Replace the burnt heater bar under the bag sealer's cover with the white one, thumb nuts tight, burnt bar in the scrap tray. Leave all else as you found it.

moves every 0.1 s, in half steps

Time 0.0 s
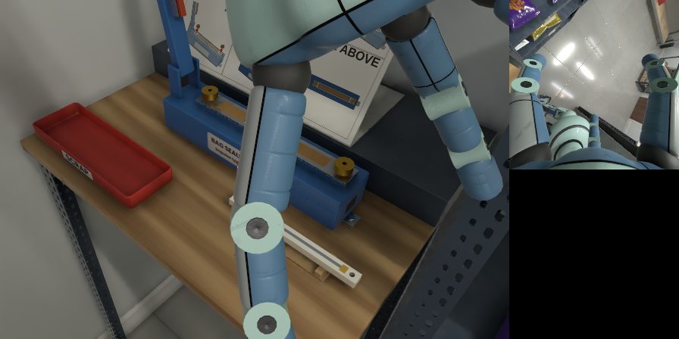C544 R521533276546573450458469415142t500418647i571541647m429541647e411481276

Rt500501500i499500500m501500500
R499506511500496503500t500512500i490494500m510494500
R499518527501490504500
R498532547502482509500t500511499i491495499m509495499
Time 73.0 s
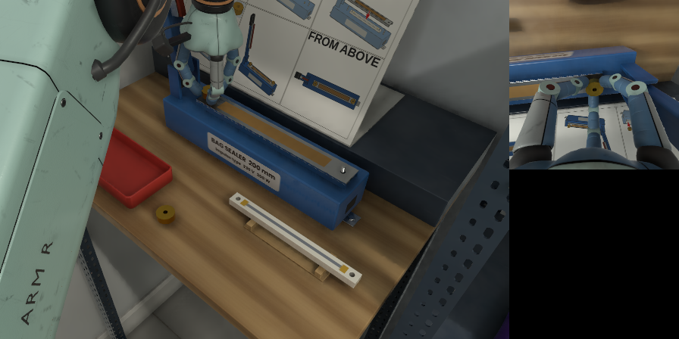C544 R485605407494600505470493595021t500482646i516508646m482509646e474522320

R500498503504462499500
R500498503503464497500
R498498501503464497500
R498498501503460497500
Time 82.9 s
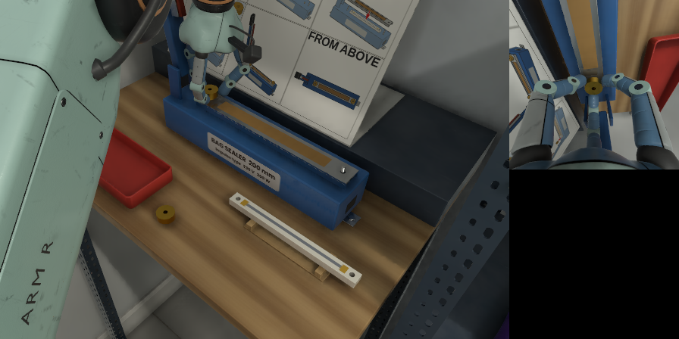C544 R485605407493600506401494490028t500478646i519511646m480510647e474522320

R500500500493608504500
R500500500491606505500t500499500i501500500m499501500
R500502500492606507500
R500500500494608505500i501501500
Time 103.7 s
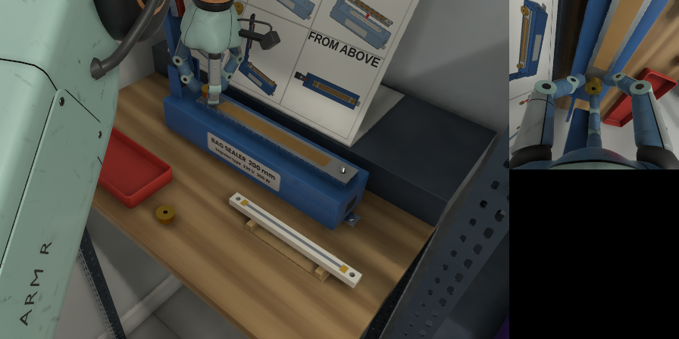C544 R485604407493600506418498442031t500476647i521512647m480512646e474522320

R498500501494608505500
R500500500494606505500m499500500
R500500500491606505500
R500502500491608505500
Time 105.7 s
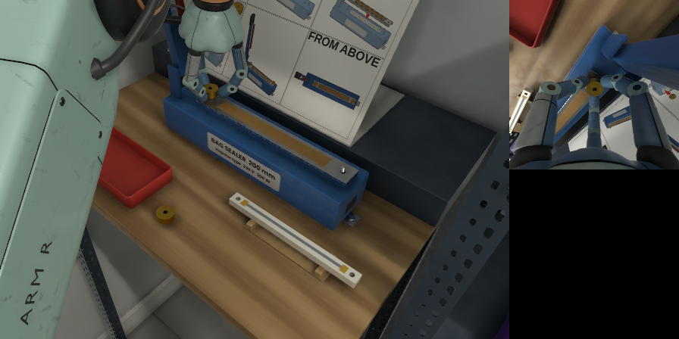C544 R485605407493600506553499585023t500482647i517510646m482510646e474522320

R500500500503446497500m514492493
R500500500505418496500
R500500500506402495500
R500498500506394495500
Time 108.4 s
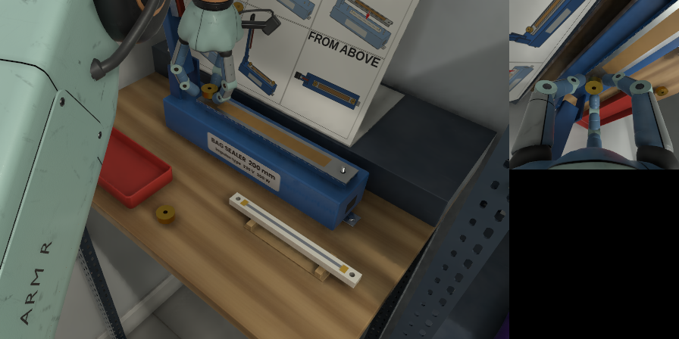C544 R485604407493600505462503408031t500476647i521511646m480512646e474522320

Ri501501501
hold
R500500500500504500500
R500500500498526501500
R500500500497554503500
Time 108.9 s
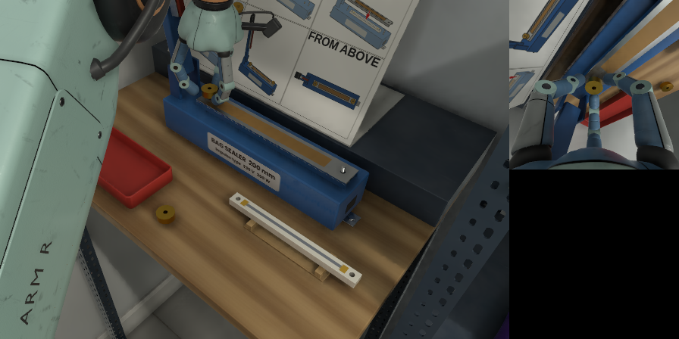C544 R485604407493600506449501414032t500476647i521512647m479512646e474522320

R500500500495580504500
R500500500494598505500
R500500500492606507500
R500500500492608507500
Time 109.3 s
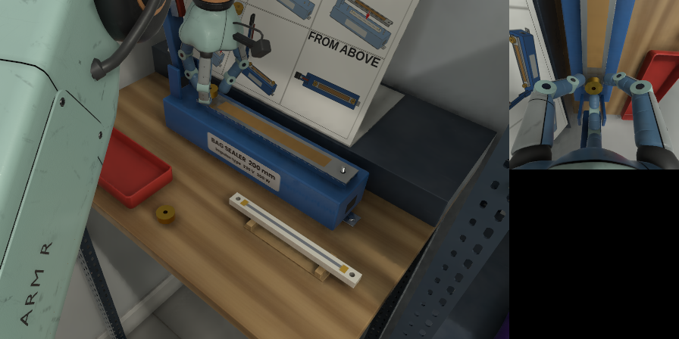C544 R485604407493600506405495470032t500476647i521512647m480512646e474522320

R500500500493608504500m499500501
R500500500491608505500
R498500501492608507500
R500500500494608505500
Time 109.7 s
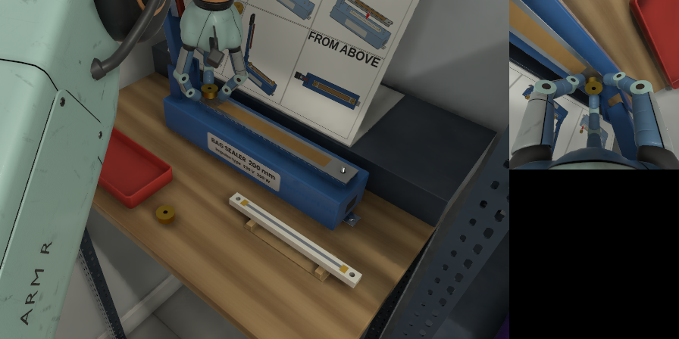C544 R485604407493600506413491549032t500476647i521512647m479512647e474522320

R500500500493608504500
R500500500491608505500
R500502500492608507500
R500500500494608505500
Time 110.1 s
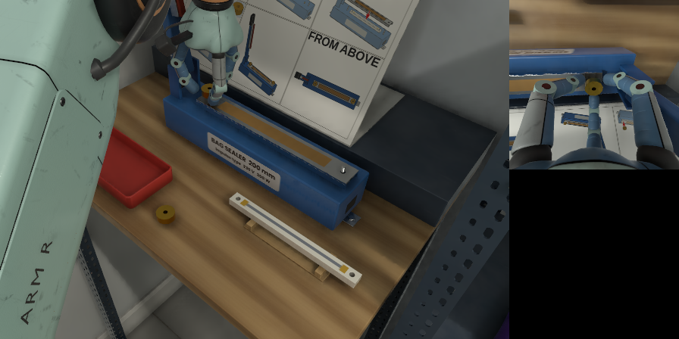C544 R485605407493600505477493597032t500476647i521511647m479512647e474522320

R500500500494608505500
R498500501494604505500
R500500500494590505500
R500500500495570504500t500506500i495498500m505497500
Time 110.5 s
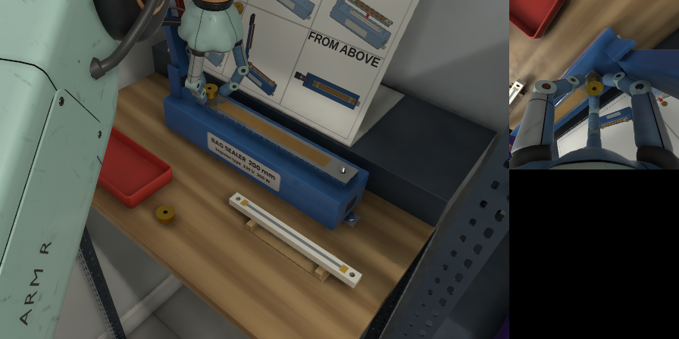C544 R485604407493600506546498589032t500476647i521512647m479512647e474522320

R500500500497538503500
R500500500t500506500m505497500
R500500500500502500500t500501499i499499499m502499499
Rt500505498i494496497m507496497
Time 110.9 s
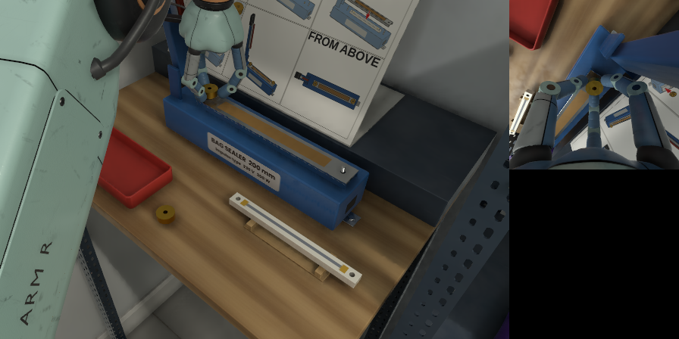C544 R485604407493600506556499583025t500480647i518510647m482511648e474522320

Rt500509496i488493494m512493494
R500500500500496500500t500512494i485492492m516491491
R500500500502472499500t500511495m515491492
R500500500503444497500t500507497i490495496m511494495
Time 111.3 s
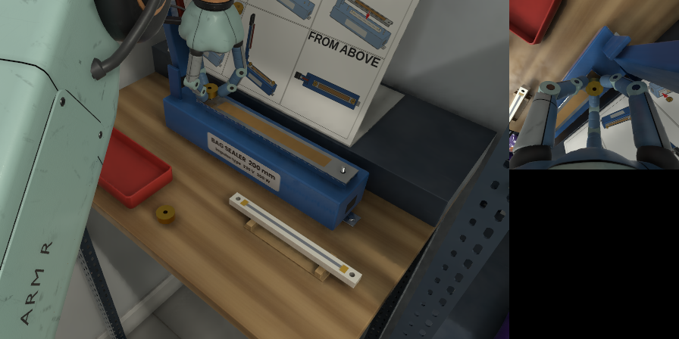C544 R485604407493600506543498590022t500482646i517509646m483510647e474522320

R500500500506420495500t500508497i489495495m511493495
R500500500506402495500t500509496i488494494m512492493
R500498500506394495500t500510496i486493494m514491493
R500500500506392495500t500511495i486493493m514491492
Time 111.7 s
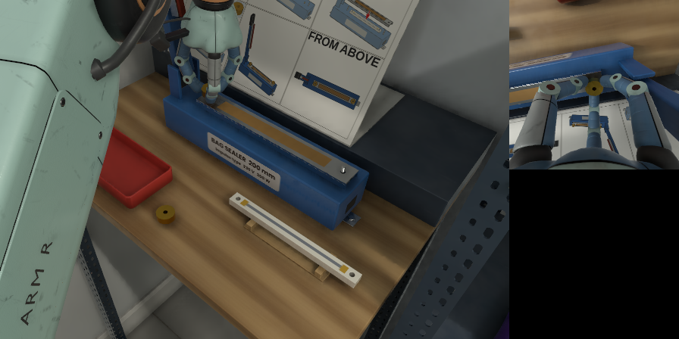C544 R485604407493600505472493596022t500481646i517509646m483510647e474522320

R500500500509390495500
R498500501509392495500
R498500501506392495500
R498500501506392495500
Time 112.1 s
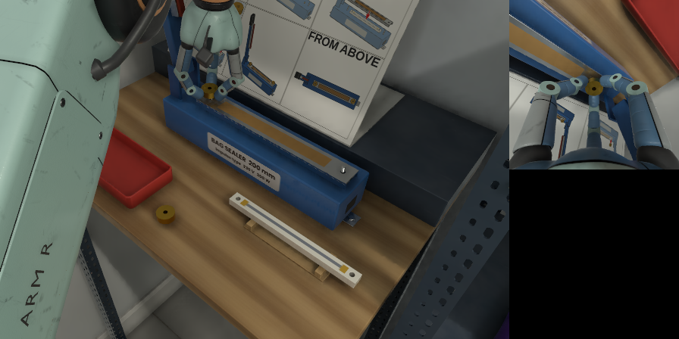C544 R485604407493600505411492545022t500481646i517509646m483510646e474522320

R498500501508392493500
R498500501509392495500
R498500501507392496500
R498500501506392495500
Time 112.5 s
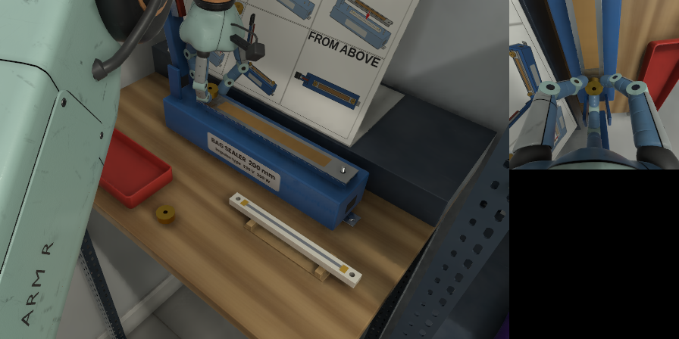C544 R486604407493600505406495465022t500481646i517509646m483510646e474522320

R497500500508392493500
R497498500507396496500
R497498503506410498500
R498500501505432496500t500509496i489496495m510494495
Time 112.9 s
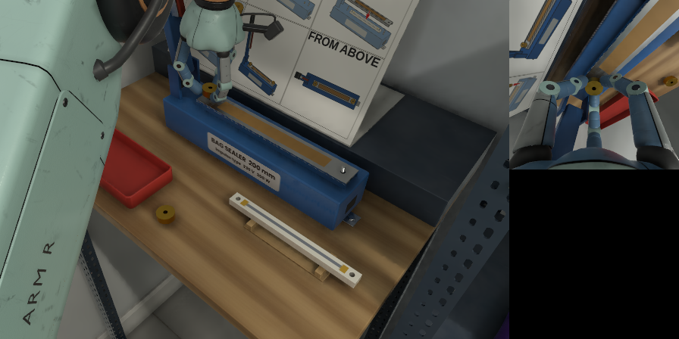C544 R486604407493600505452501412022t500481647i517509646m484510646e474522320

R497500500503460497500t500503499i496498499m503498499
Rt500499500i501500500m499500500
Rt500497500i503501500m497501500
Rt500496500i503502500m496502500
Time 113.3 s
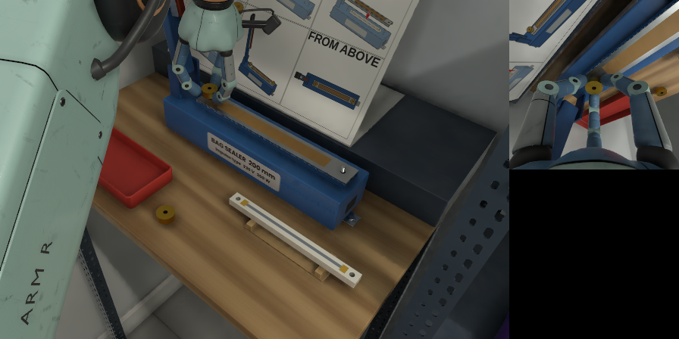C544 R485604407493600505462503407027t500478647i519510647m482510647e474522320

hold
Rm498501500
hold
hold
Ri500501500
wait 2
R500500500498526501500
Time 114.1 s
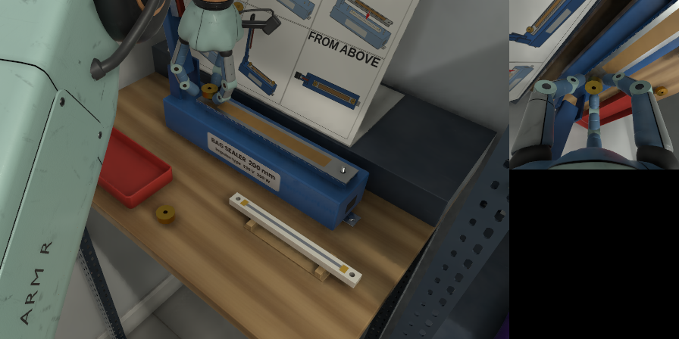C544 R485604407493600505462503408031t500476647i521512647m479512647e474522320

R500502500497556503500
R500502500495584504500
R500500500494604505500
R500500500492610507500
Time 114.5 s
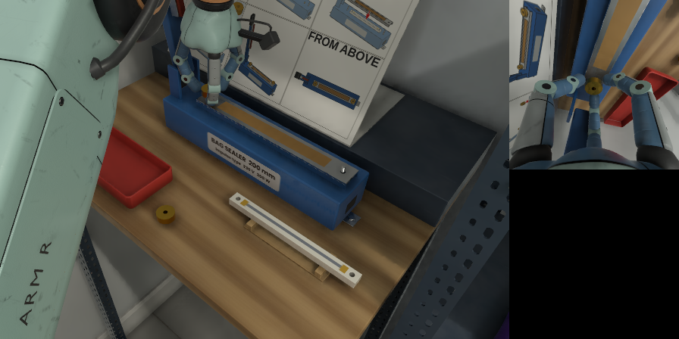C544 R485604407493600506417498444031t500476647i521512647m480512646e474522320

R500500500492614507500
R500500500491614505500
R500500500491614505500
R500502500492614507500
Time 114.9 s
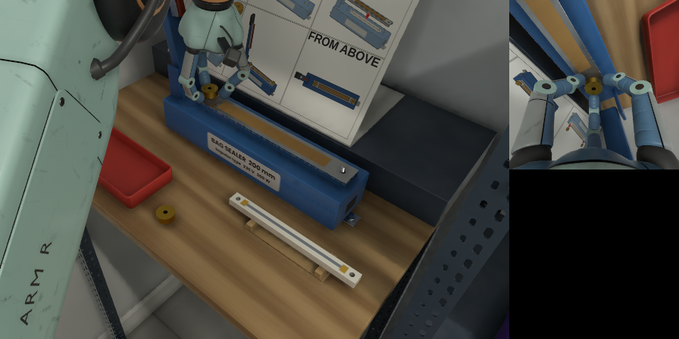C544 R485604407493600506404492526031t500476647i521512647m480512646e474522320

R500500500492614507500
R500500500492614507500
R500500500493610504500
R500500500493594504500
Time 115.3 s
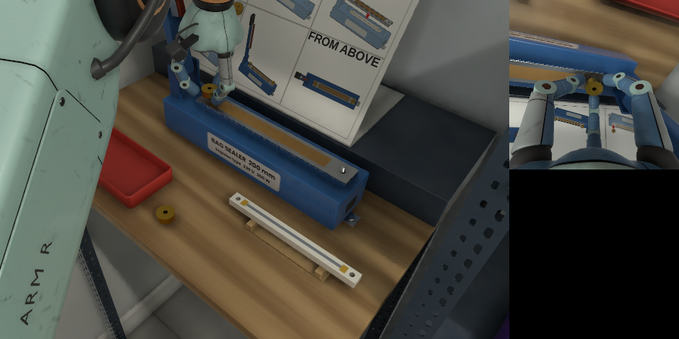C544 R485605407494600506457492590031t500476647i521512647m479512646e474522320

R500500500495570504500t500506500i495497500m504498500
R500500500498538501500
R498498501500512500500t500506500i495498500m504498500
Rt500501500i498499500m501500500
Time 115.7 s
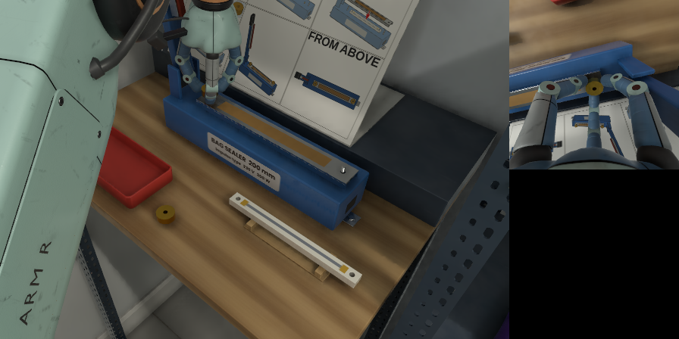C544 R485604407494600506488493599025t500480647i518510647m481511647e474522320

R500500500t500505497i494497497m506497497
Rt500509495i489494494m511494494
R500500500500496500500t500512494i485492492m515492492
R500500500502474499500m514492493
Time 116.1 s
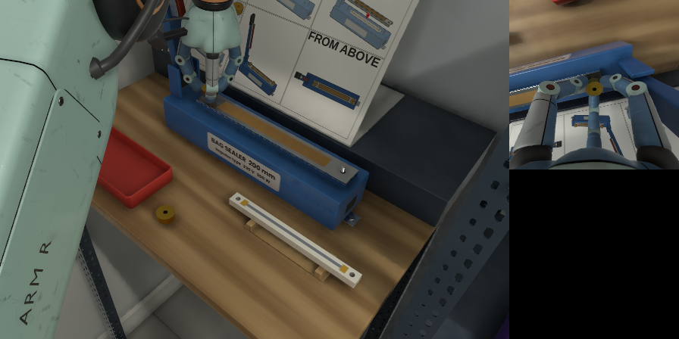C544 R485604407494600506487493599022t500482646i516509646m483510646e474522320

R500500500503446497500i487492493
R500500500505418496500
R500500500507396496500
R500500500507388496500
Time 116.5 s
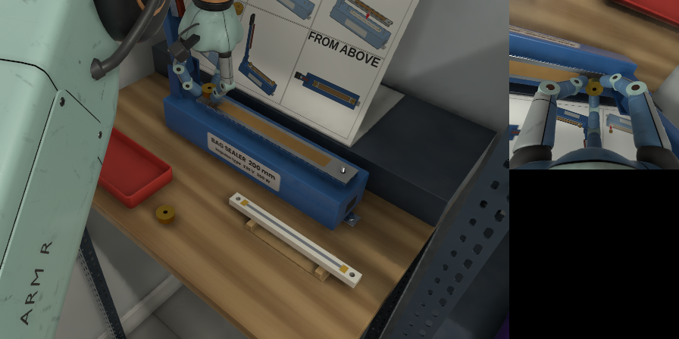C544 R485605407493600506435491575022t500482646i516509646m483510646e474522320

R500498500508386493500
R498500501508388493500
R498500501508388493500
R498500501506386495500
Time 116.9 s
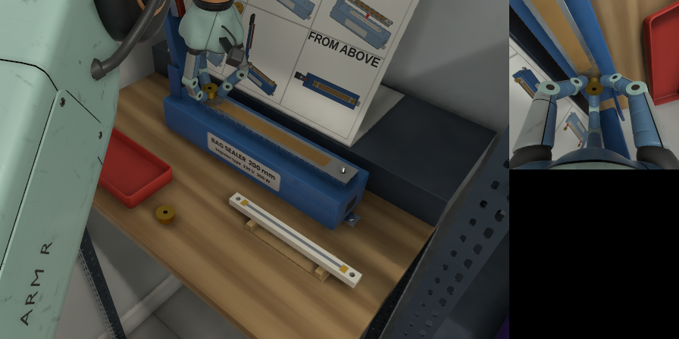C544 R486604407494600506400494500022t500481646i517509646m483510646e474522320

R498500501507386496500
R498500501509386495500
R497498500509390495500i485494493m511492494
R497498500506406495500
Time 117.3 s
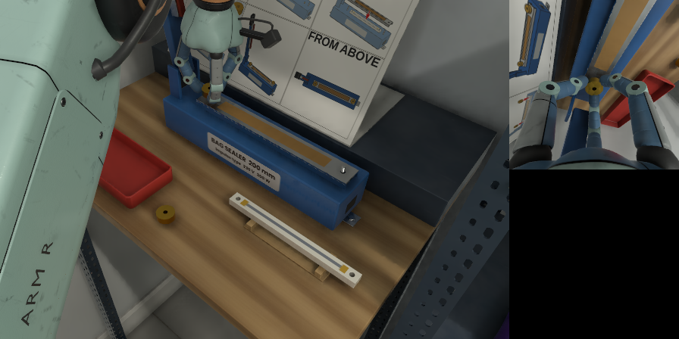C544 R486604407493600506434500425022t500481646i517508646m484510646e474522320

R498500501505430496500t500508497i489495495m509494496
R497500500503460497500t500503499i496498499m503498499
Rt500499500i501500500m499501500
Rt500497500i503501500m498502500
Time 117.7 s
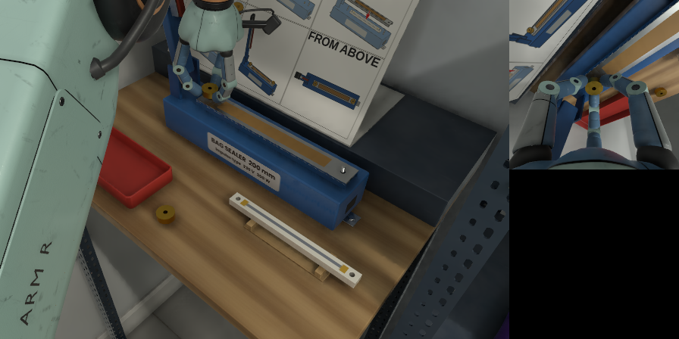C544 R486604407494600506463503407024t500480647i518509647m483510646e474522320

R498500501t500497500i503502500m497502500
hold
Rm499500500
Rt500499500i501501500
Ri501501500m499500500
